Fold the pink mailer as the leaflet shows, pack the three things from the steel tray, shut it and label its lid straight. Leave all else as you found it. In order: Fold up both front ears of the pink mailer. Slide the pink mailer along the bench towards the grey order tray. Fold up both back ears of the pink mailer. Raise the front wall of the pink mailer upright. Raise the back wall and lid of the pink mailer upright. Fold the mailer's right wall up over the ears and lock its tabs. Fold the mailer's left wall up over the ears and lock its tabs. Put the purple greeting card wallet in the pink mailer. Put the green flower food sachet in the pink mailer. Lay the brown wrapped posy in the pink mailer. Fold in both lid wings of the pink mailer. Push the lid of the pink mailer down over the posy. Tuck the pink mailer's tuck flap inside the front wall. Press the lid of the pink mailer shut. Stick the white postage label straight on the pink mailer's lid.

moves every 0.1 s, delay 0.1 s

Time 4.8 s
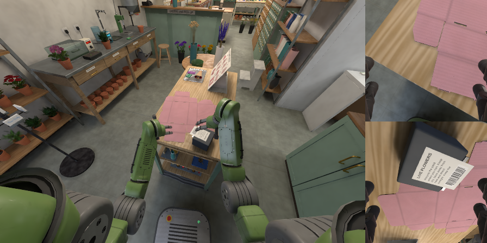C550 R535643357493593535401490507126t518426647i518574647m482574647r482426647e544624269 L459662364494581558598493520126t518574647i518426647m482426647r482574647e450631253

L508502504516490492500
L511500502517491489500e496506479
Re500498500 L514499500518493486500e494505477
L518496498519494484500
L522494495518496481500e492505476
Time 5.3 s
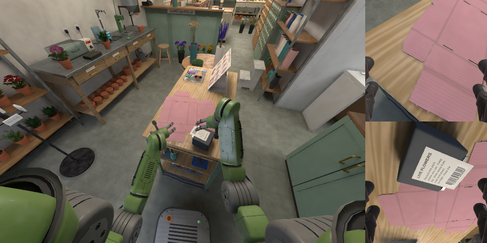C550 R535642357493593535401490507126t518426647i518574647m482574647r482426647e544623268 L466662367497561579589466530126t518574647i518426647m482426647r482574647e447635242

L525491491518499478500e491501475
Re500499500 L525486489519502478500e490502476
L517474497522505488500e493501483
L504457512528508506500e500499496
L494445524532509523500e506499508
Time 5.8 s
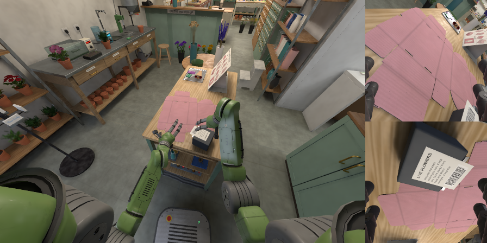C550 R535642357493593535401490507126t518426647i518574647m482574647r482426647e544623268 L477652366513527596575435508126t518574647i518426647m482426647r482574647e444635233

Re500504501 L492440525534508534500e508498514
L495442518535506538500
L500448510534506539500
L505455504532506540500
L509464498531507542500e504497517
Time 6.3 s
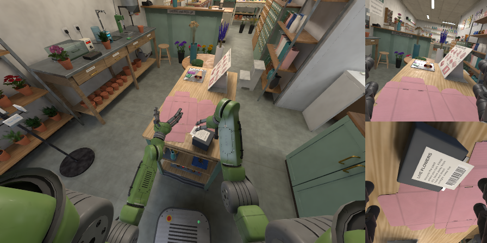C550 R535643357493593535401490507126t518426647i518574647m482574647r482426647e544624268 L476624375524482595596492474126t518574647i518426647m482426647r482574647e447635239

L511473494530507542500
L508476491530506543500
L501476488531503546500
L493478487532502548500
L487488487530501549500
